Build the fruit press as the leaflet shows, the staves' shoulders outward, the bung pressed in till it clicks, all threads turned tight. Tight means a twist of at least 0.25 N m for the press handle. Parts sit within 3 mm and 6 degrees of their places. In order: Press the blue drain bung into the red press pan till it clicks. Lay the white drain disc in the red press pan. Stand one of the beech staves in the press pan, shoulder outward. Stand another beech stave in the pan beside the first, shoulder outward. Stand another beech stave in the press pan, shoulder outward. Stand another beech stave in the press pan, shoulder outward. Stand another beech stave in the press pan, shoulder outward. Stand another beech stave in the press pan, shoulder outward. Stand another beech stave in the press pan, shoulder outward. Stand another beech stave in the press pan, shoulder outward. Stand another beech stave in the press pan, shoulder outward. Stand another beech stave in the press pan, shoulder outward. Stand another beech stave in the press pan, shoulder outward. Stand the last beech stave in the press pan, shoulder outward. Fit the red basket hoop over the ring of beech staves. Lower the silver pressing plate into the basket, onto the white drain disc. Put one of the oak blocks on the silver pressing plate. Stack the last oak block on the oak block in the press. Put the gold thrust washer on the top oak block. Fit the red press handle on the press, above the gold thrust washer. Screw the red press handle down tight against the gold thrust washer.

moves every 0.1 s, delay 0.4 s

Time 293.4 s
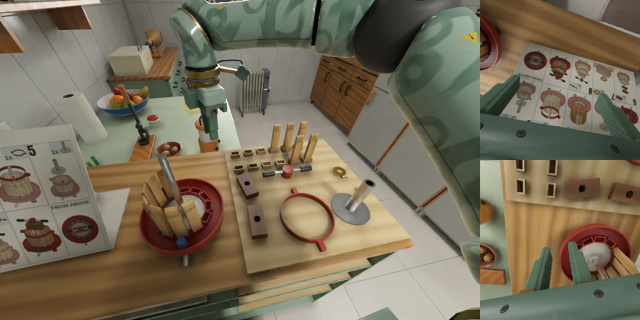C544 R488565350501600498548498413025e550505317 L398545281495599516403499474110e369519213 E484543

R549505535500510499500
R548507534501509500500
R544511532501507500500
R538513528501505499500
R525516518
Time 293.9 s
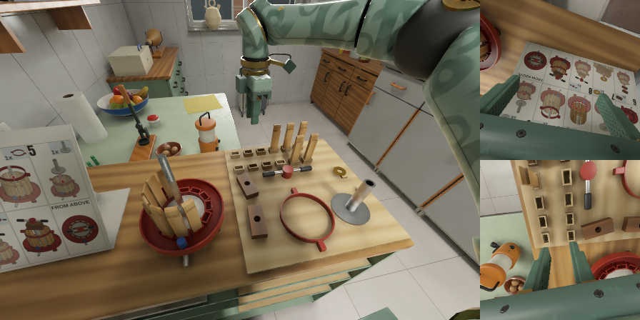C544 R515566369500600498528498404028e566508319 L398545281495599516403499474110e369519213 E484543

R513516510
R506513504
R501509500
hold
hold
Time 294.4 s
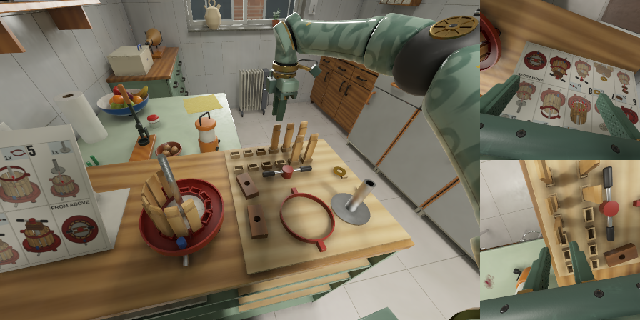C544 R535574383500600499519499402028e571514321 L398545281495599516403499474110e369519213 E484543

R500499500
hold
R500501500
R500509499500501501500
R501517499
R501517500
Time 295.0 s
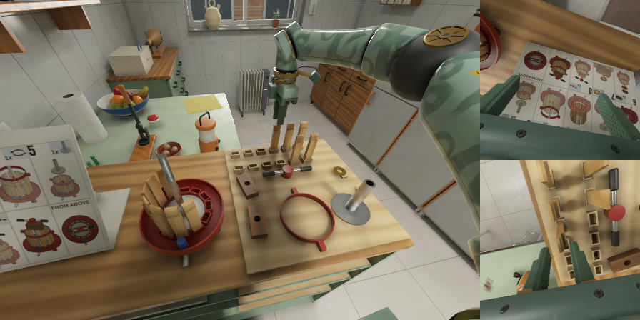C544 R536577384501600500519499402028e572517322 L398545281495599516403499474110e369519213 E484543

R501512500
R500505499
R500501499
hold
R500500500499500500472
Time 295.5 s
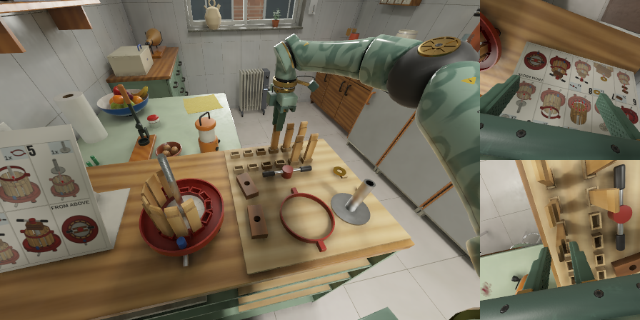C544 R536584384500600499518499402028e573520322 L398545281495599516403499474110e369519213 E484543

hold
R500499499
hold
hold
hold
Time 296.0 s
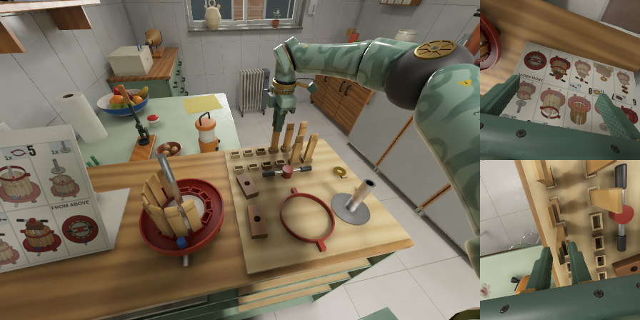C544 R536585384500600499518499402009e573521323 L398545281495599516403499474110e369519213 E484543

R500490500
R500481499501499500500
R496475492501497500500
R490472484500493500500
R480473472500488500500e505475491
R472476461500484500500
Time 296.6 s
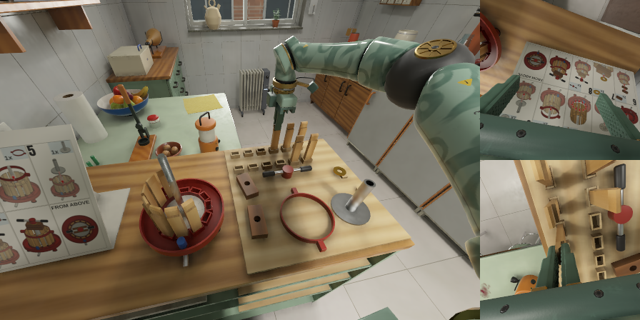C544 R536583384500600499518499402006e572520322 L398545281495599516403499474110e369519213 E484543

R468481454500481500500
R466485451500479500500
R465489451499477500500
R464492450499476501500
R464494449500476501500
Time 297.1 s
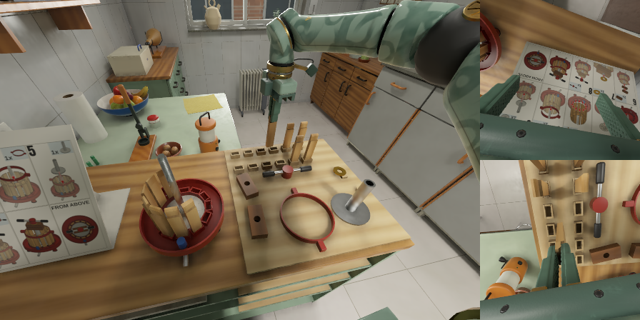C544 R526568370500600501539500408006e576507317 L398545281495599516403499474110e369519213 E484543

R465495449500476501500
R464497450499476501500
R464500450499478501500
R465503451500480501500
R467505453500483501500
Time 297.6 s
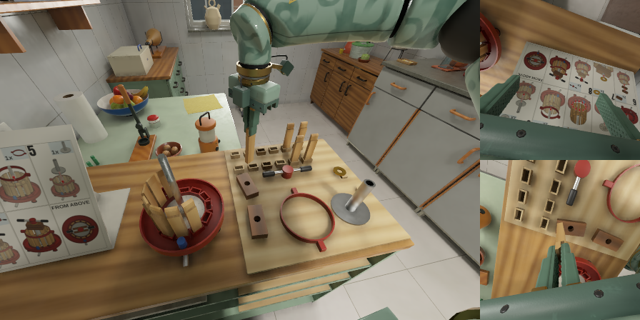C544 R506563343499600501575501433006e573500315 L398545281495599516403499474110e369519213 E484543

R472508460499489500500
R478510469499493500500
R485514480
R492517489500499501500
R497514495
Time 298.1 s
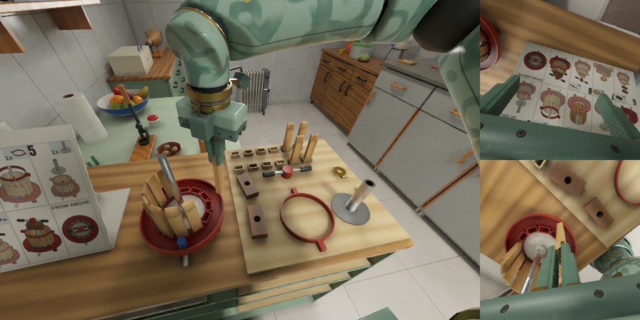C544 R488564317498600501594502465006e559499315 L398545281495599516403499474110e369519213 E484543

R500509498
R501504500
hold
hold
hold
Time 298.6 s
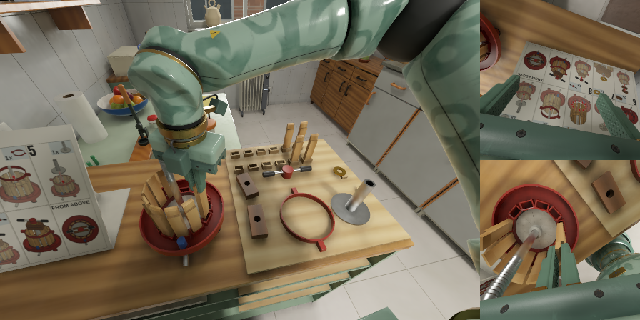C544 R482571310498600500595502469006e554502316 L398545281495599516403499474110e369519213 E484543

R500500499
R499502499499500500500
R499503500
R500504500
R501505499
R501505499
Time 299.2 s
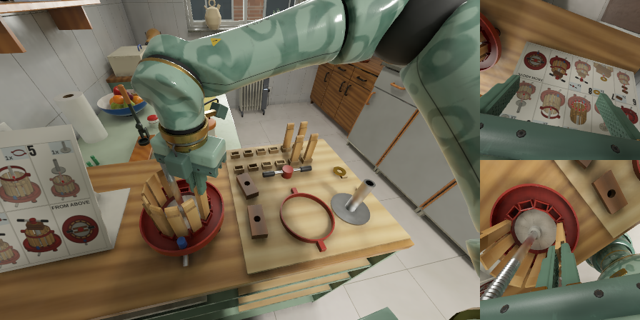C544 R482573310498600500595502469006e554503317 L398545281495599516403499474110e369519213 E484543

R500505500
R500505500
R500505499
R500505499500500500516
hold
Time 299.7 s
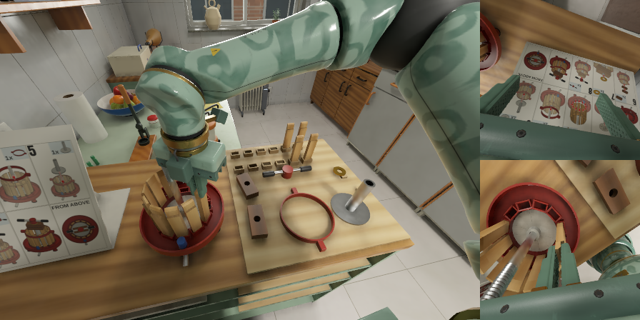C544 R482576310498600499595502469006e554504317 L398545281495599516403499474110e369519213 E484543

hold
hold
hold
hold
hold
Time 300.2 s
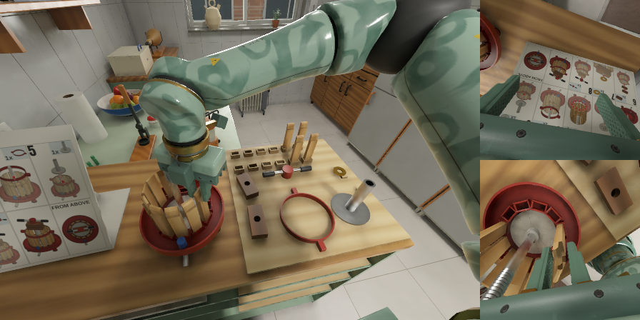C544 R482578310498600499595501469022e553506318 L398545281495599516403499474110e369519213 E484543

hold
R501491500500501500500
R502482501500500500500
R507479505501495500500
R514481511500489500500
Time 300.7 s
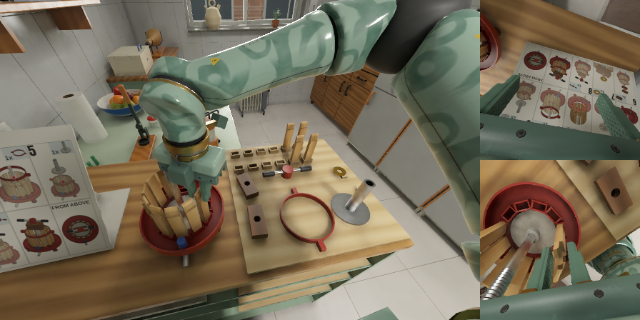C544 R482578310498600499595502469022e553506318 L398545281495599516403499474110e369519213 E484543

R527484522500481500500
R538487532500472499503
R544490536500463499500
R546493538500457499500
R546496538501454499500
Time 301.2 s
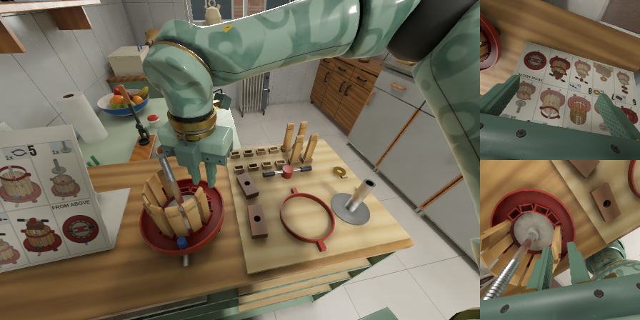C544 R487569314498600499598502481022e558502316 L398545281495599516403499474110e369519213 E484543

R546498538501453499500
R546500538501453499500
R545501538501453500503e524501492
R546503539501454500500e521504494
R547505540501455499500e518507496
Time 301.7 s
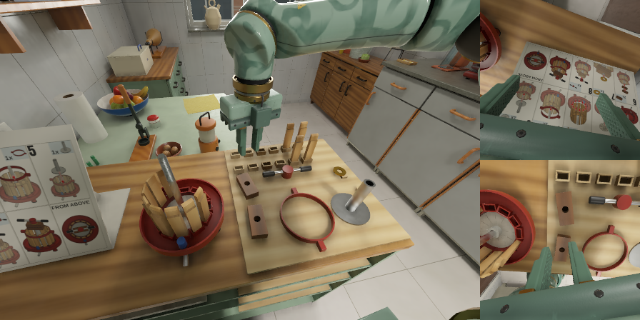C544 R511565334499600498584502554025e579502314 L398545281495599516403499474110e369519213 E484543

R546507538501461499500
R542509535501468499500
R533510528501477499500
R524511521501486499500
R517514514501494500500
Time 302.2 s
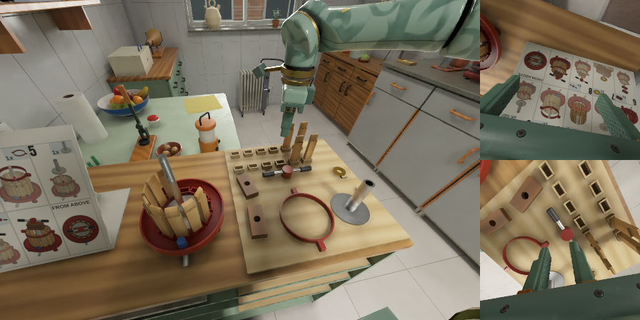C544 R536567355499600498513502599028e592505311 L398545281495599516403499474110e369519213 E484543

R511516509
R506513505
R502509501
R500504499
hold
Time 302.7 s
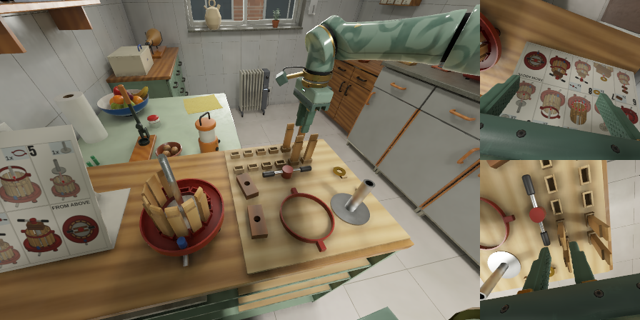C544 R551574367499600499482501598028e596510312 L398545281495599516403499474110e369519213 E484543

R500500500
hold
hold
hold
R500509499500499499500
R499517499
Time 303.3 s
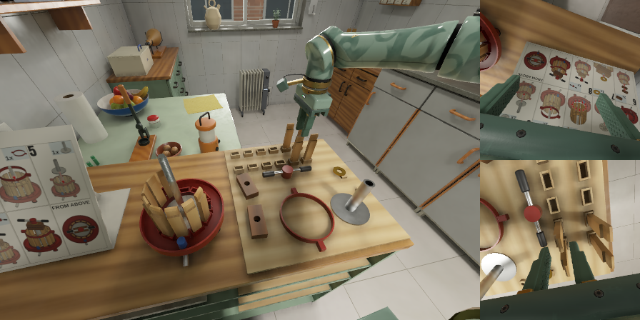C544 R552577368500600499482501598028e596512312 L398545281495599516403499474110e369519213 E484543

R500517499
R500511500501499500500
R500505499
R500501499
hold
R500500500500500500472
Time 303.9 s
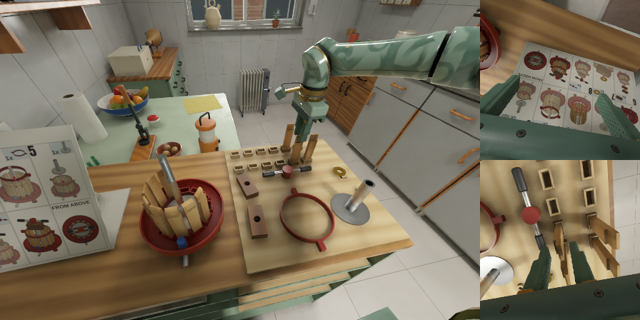C544 R551583368501600499481501598028e596514313 L398545281495599516403499474110e369519213 E484543

hold
hold
hold
hold
hold
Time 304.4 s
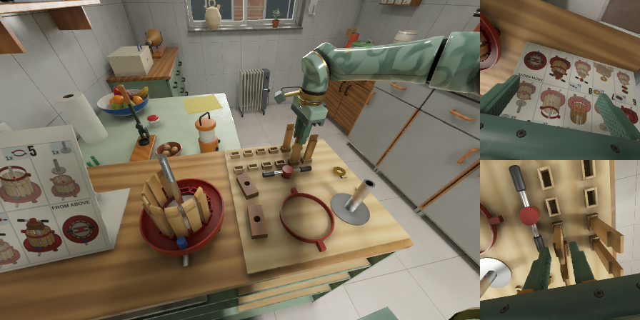C544 R551585368501600500481501598020e597515313 L398545281495599516403499474110e369519213 E484543

R500490499
R500482499500501500500
R497478498500505500500
R492478496500511500500
R480478491500521500500
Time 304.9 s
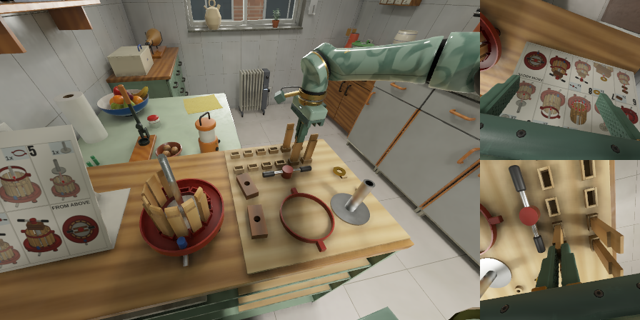C544 R551584368501600499481501598006e597515313 L398545281495599516403499474110e369519213 E484543

R469478486500531500500
R461481483500538500500e481486502
R458485482500543500500
R459488482500546500500
R461491482500546501500
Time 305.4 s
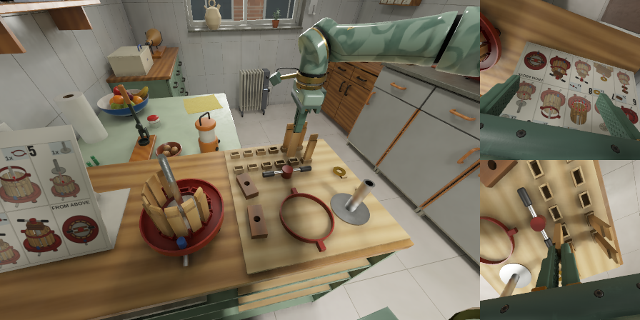C544 R545572365501600500506500600006e594510312 L398545281495599516403499474110e369519213 E484543

R463493483501546501500
R463494483501546500500
R463495483500546500500
R464496484500546500500
R464497484500546500500
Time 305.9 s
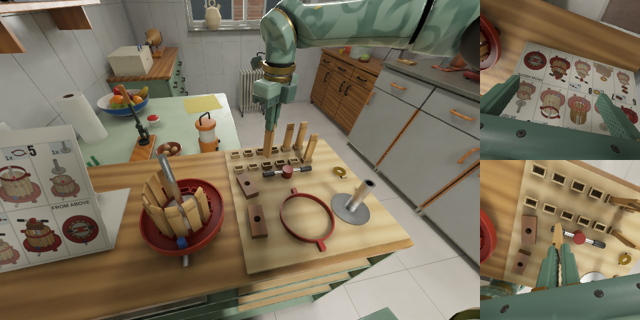C544 R523565356501600500578500562006e583504315 L398545281495599516403499474110e369519213 E484543

R463497483500546500500e471496500
R462498483500546500500
R460499482500546500500
R458501481500546500500
R456502480500545501500
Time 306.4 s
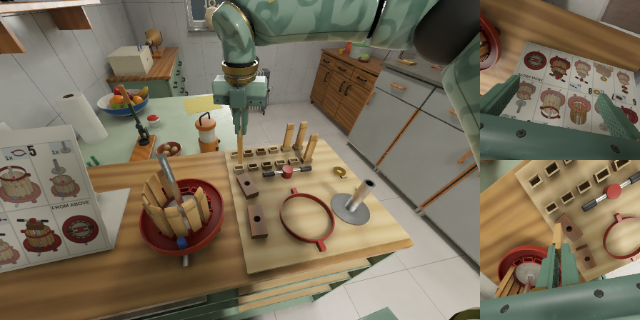C544 R502563347502600499598498478006e568503317 L398545281495599516403499474110e369519213 E484543

R457503480500539501500
R462505482500532500500
R469507486500521500500
R476508490500511501500
R484512493500505501500
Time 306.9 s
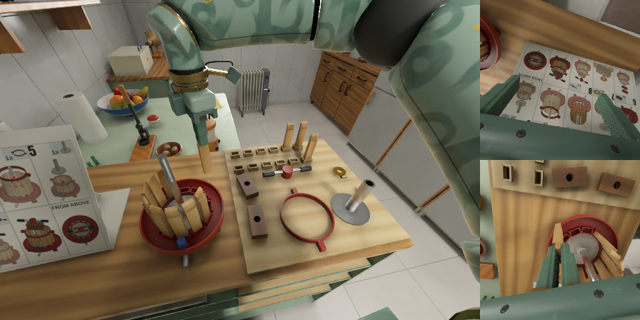C544 R479564337502600498547497412006e549503316 L398545281495599516403499474110e369519213 E484543

R491516495
R496514498
R499509499
R501504500
hold
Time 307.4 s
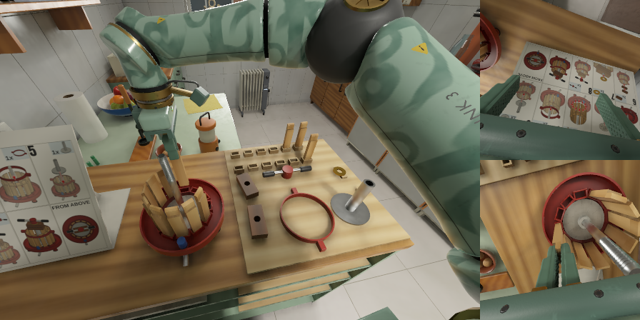C544 R465569331501600497520497402006e534507314 L398545281495599516403499474110e369519213 E484543

hold
R500499499
hold
R499501499501500500500
R499503499501500501500
R500504499
R500504500
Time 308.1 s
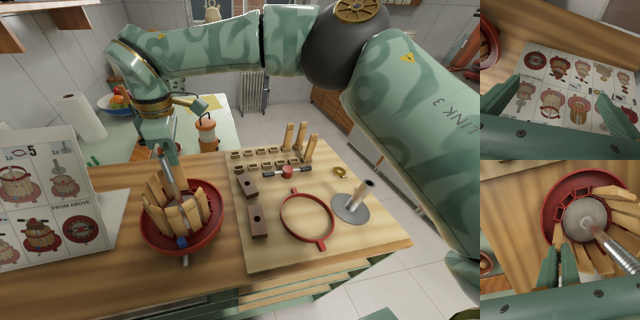C544 R464573331501600497520497402006e533510314 L398545281495599516403499474110e369519213 E484543

R500505500
R500506499
R501505499
R501505500
R500505500500500500516
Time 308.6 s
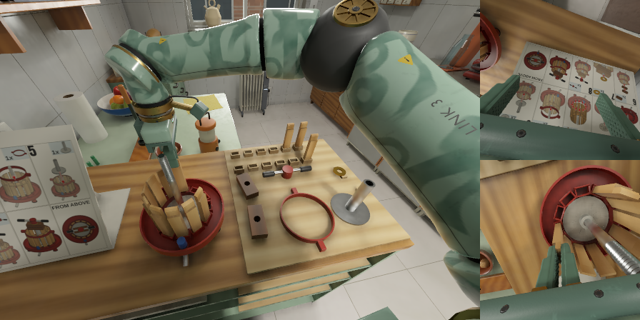C544 R464575330500600498520498402006e534510315 L398545281495599516403499474110e369519213 E484543

R500503499
hold
hold
hold
R500498500
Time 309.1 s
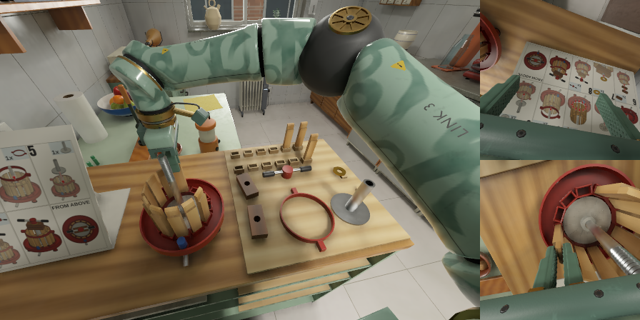C544 R464578330500600498520498402022e533512316 L398545281495599516403499474110e369519213 E484543

R500491500
R502482501
R510479506
R520480512
R533484522
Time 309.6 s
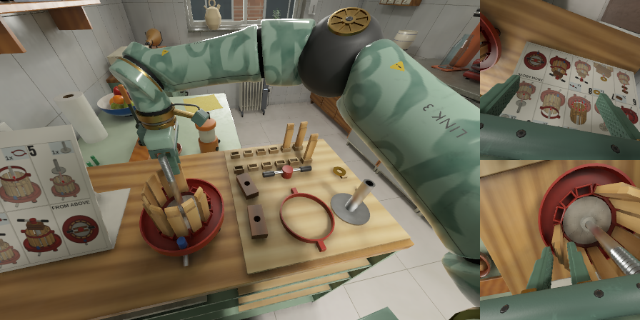C544 R464578330500600498520498402022e534512315 L398545281495599516403499474110e369519213 E484543

R544488529500500500503
R549491532
R551493533
R551496534500501499500
R551498534
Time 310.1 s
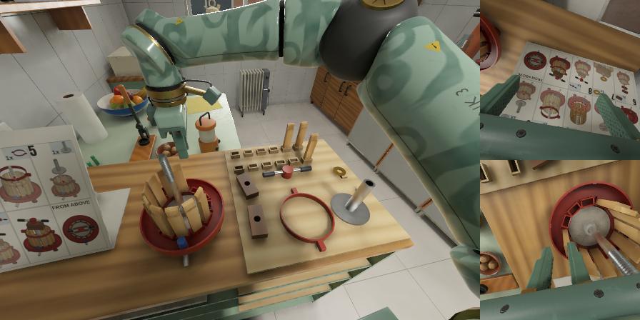C544 R475568338500600498520498402022e546506317 L398545281495599516403499474110e369519213 E484543

R552499534
R552500534501500500503
R551502534
R551503534501501499500
R551505534
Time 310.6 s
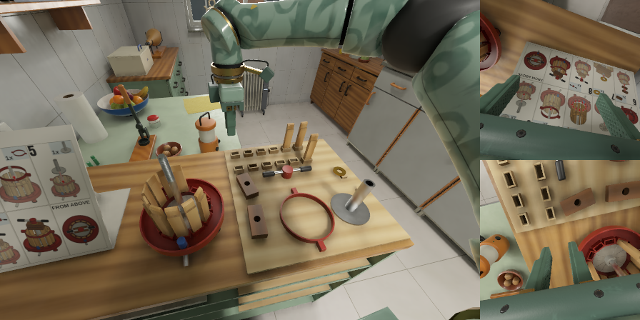C544 R500565355500600498519498402025e562505318 L398545281495599516403499474110e369519213 E484543

R550507533
R547510532
R542513528
R530516520
R516517511
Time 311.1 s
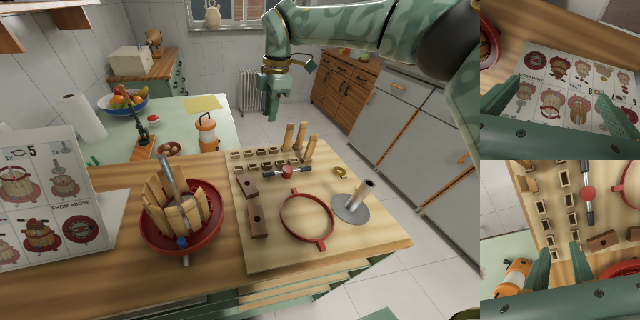C544 R529567374500600498519498402028e575509319 L398545281495599516403499474110e369519213 E484543

R506513504
R501508501
R500505500
hold
hold
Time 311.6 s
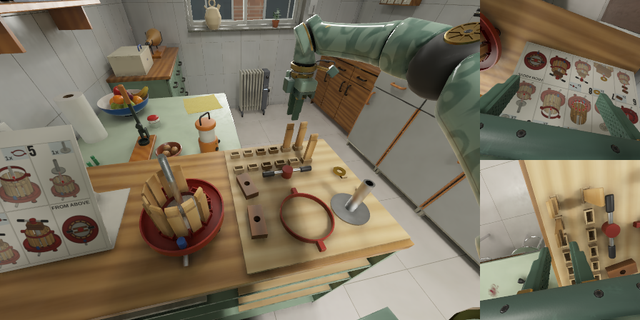C544 R548575386500600498519498402028e577516321 L398545281495599516403499474110e369519213 E484543

hold
R499508499501500500500
R499517499
R500517499
R500512499
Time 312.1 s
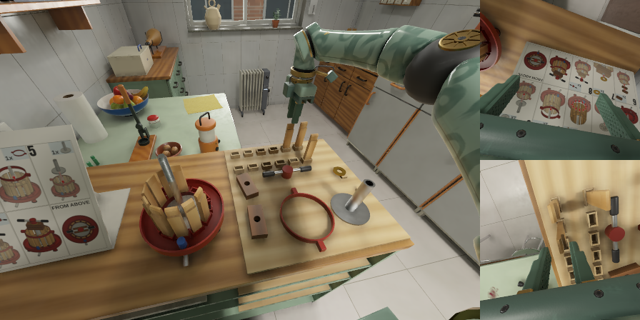C544 R548577387500600499519499402028e578518321 L398545281495599516403499474110e369519213 E484543

R500505499
hold
hold
R500500500500500500472
hold
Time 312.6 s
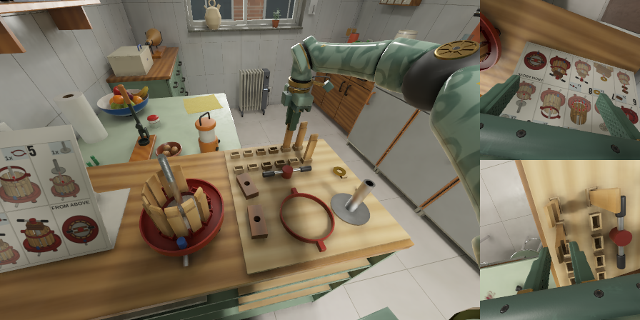C544 R548584386500600499519499402028e579521322 L398545281495599516403499474110e369519213 E484543

hold
hold
hold
hold
R500490500
R499480499
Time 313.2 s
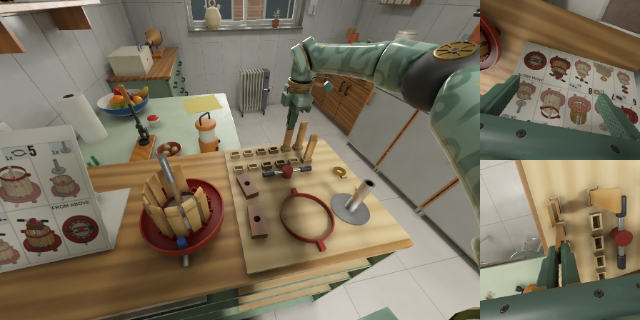C544 R548585386500600500519499402006e579521322 L398545281495599516403499474110e369519213 E484543

R495474494500496500500
R489473487500490500500
R478474475500484500500
R467476464500477500500e507476489
R460480457500472501500e503478491
R458485455499468501500
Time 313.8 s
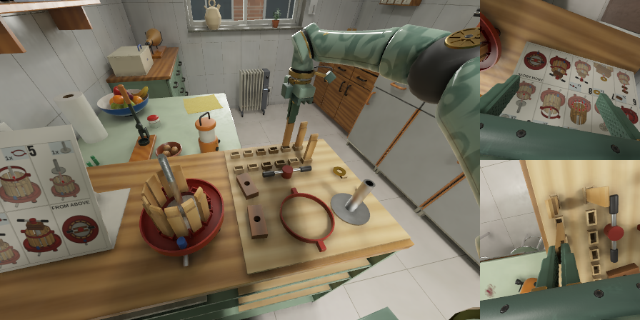C544 R546576385500600500523500403006e579517321 L398545281495599516403499474110e369519213 E484543

R457489454499465501500
R457491454499464501500
R456494453500464500500
R456496453500464501500
R456497453499465501500
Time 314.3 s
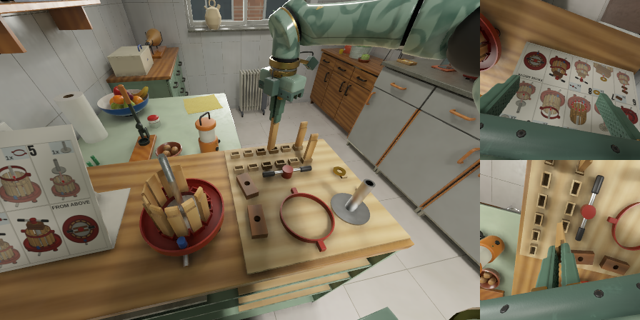C544 R527565364500600501568501426006e581506316 L398545281495599516403499474110e369519213 E484543

R456499453499467501500
R457502454499471501500
R460505456499475501500
R466508463499482501500
R474510472499489501500
